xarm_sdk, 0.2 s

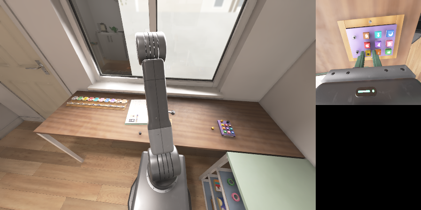R 415 36 44, 0 0 -100, -100 0 0, 22. Base. Camera -87 8 739, 71 7 -70, 10 -100 0
arm.set_servo_cartesian([414.9, 35.7, 44.5, -180.0, 0.2, -89.8])
arm.set_gripper_position(171)
base.move(0.0, 0.0, 0.0)

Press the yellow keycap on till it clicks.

arm.set_servo_cartesian([415.1, 36.4, 50.4, -180.0, 0.2, -89.9])
base.move(0.0, -0.1, 0.0)
